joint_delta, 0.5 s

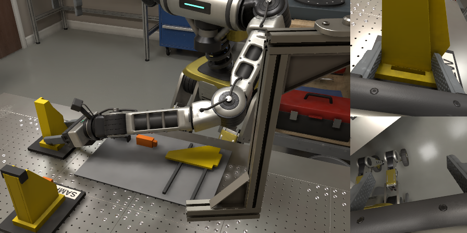R joints -8 127 26 111 -50 90 -148, 345 -313 1119, 0 0 -100, 0 -100 0, 110. L joints 54 11 -74 65 -72 21 -58, 549 -137 842, 32 -88 -34, -94 -34 0, 71. Torso joints 381. Base. Camera 959 661 1422, -64 -55 -53, -66 75 0

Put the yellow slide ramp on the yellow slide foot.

L496498505497504503492511 B500500500
